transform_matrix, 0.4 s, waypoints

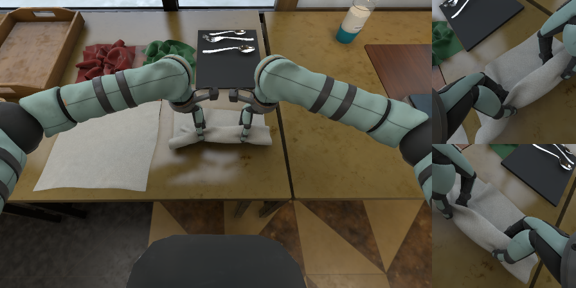R 456 -72 36, -56 20 -80, 82 0 -57, 12, tips 13 21 105, 18 47 106, 4 45 105. L 461 39 33, -56 -23 -80, -82 -1 58, 10, tips 13 -19 106, 20 -41 105, 3 -42 104. Base. Head 0 52. Camera 164 0 542, 46 0 -89, 0 -100 0
right matrix: 0.115 0.819 -0.563 0.456 0.980 0.001 0.201 -0.072 0.165 -0.574 -0.802 0.036; gripper: 0.012; thumb: 0.013 0.021 0.105; index: 0.018 0.047 0.106; middle: 0.004 0.045 0.105
left matrix: 0.136 -0.817 -0.561 0.461 -0.974 -0.007 -0.225 0.039 0.180 0.577 -0.797 0.033; gripper: 0.010; thumb: 0.013 -0.019 0.106; index: 0.020 -0.041 0.105; middle: 0.003 -0.042 0.104
base: 0.000 0.000 0.000
head: 0.001 0.899

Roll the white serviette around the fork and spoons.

right matrix: 0.150 0.635 -0.758 0.445 0.981 0.002 0.196 -0.073 0.126 -0.772 -0.623 0.039; gripper: 0.000; thumb: 0.014 0.036 0.101; index: 0.017 0.037 0.102; middle: 0.004 0.042 0.104
left matrix: 0.182 -0.631 -0.754 0.447 -0.973 -0.007 -0.229 0.039 0.140 0.776 -0.616 0.036; gripper: 0.000; thumb: 0.014 -0.039 0.101; index: 0.016 -0.030 0.101; middle: 0.003 -0.040 0.103
